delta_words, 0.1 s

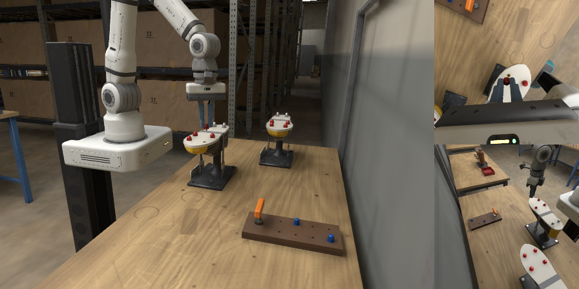R -32 201 847, 1 100 0, -98 1 -22, 13. Camera 442, 0 30 95, 100 0 0

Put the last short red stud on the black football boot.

R left 7 down 10 away 5 tipaway 1 ccw 14 tipleft 1 close 13
